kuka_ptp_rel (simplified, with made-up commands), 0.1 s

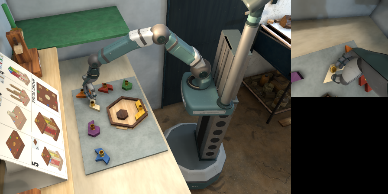R joints -6 39 78 48 50, 681 105 88, -21 44 -87, 72 -54 -44, 29, tips 15 25 124, 24 69 125, 6 69 126. Torso joints 572. Base. Camera 377 1042 1058, 0 -69 -72, -100 1 -1

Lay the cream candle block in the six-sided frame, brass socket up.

PTP_REL {A1 -0.40, A2 -1.54, A3 3.53, A4 -6.17, A5 -9.58}
GRIP(29.5)
